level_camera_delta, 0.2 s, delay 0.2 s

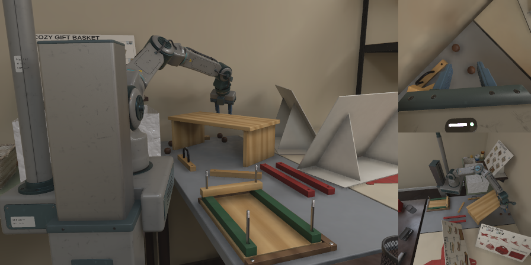R 116 211 1485, 8 89 46, 93 10 -36, 49. Base. Camera 350, 0 20 98, 100 2 0

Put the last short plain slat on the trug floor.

R489565563508477497500 B500500500
